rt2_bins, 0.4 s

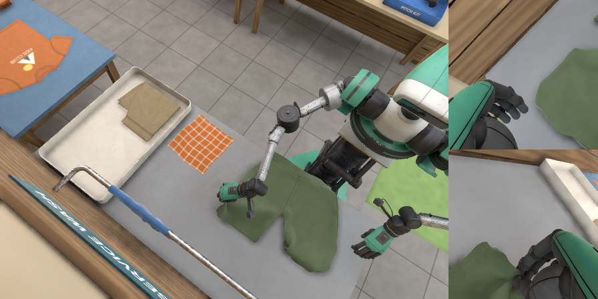R 693 -329 92, 1 0 -100, 60 -80 1, 0, tips 18 44 122, 20 58 126, 5 55 125, -13 50 122, -27 52 110. L 470 192 164, 6 0 -100, -100 8 -6, 51, tips 15 -14 125, 21 -80 125, 4 -80 126, -13 -81 122, -28 -83 109. Base. Camera 938 -213 1234, -34 -23 -91, -67 74 6

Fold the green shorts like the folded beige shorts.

0 129 127 127 122 119 128 255 128 128 128 128 128 128 128 128 128 128 128 128 128 128 128 128 128 128 128 128 128 117 128 128 128 128 128 128 128 128 128 128 128 128 128 128 128 128 128 128
